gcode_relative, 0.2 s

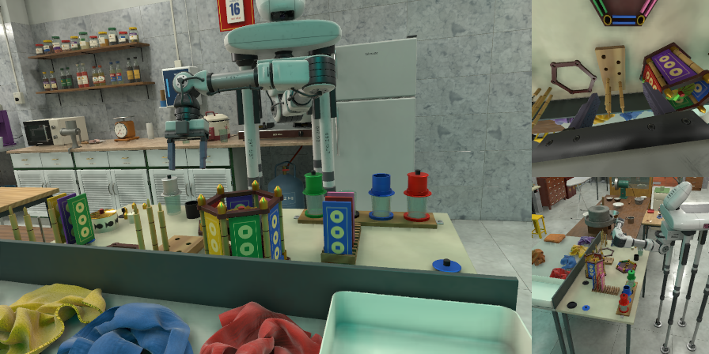R 625 -301 233, 33 -5 -94, 13 99 0, 76. Base. Camera 1581 -62 416, -97 -3 -24, -1 100 -8

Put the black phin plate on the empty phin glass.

G91 G1 X24.7 Y40.8 Z0.5 A0.4 B-0.6 C0.1 S76.5
